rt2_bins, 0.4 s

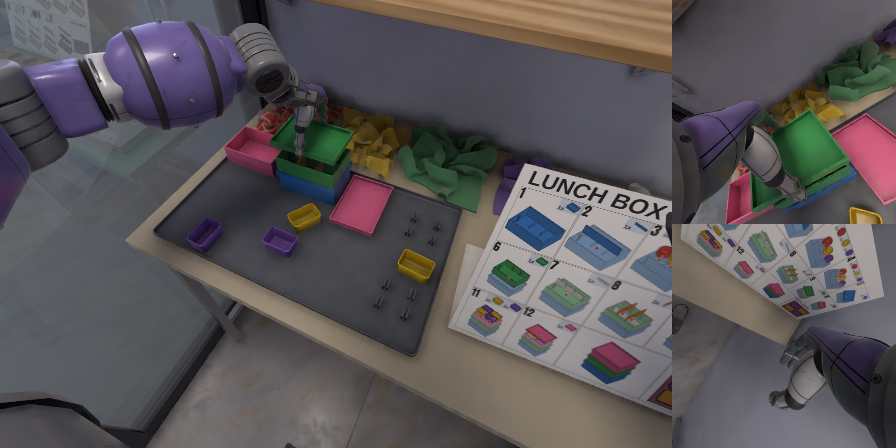R 261 -272 281, -79 -26 -55, 60 -48 -64, 46, tips 15 16 124, 21 78 125, 4 78 125, -12 79 122. L 596 288 148, 0 -1 -100, -100 1 0, 66, tips 15 8 124, 15 -101 125, 6 -45 63, -10 -43 56. Base. Head 24 54. Camera 135 30 567, 54 24 -81, 41 -91 0

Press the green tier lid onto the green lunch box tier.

0 128 128 128 128 128 128 133 128 128 128 128 128 128 128 128 128 128 128 128 129 128 107 128 128 128 122 128 128 128 128 128 128 128 128 128 128 128 128 128 128 128 128 128
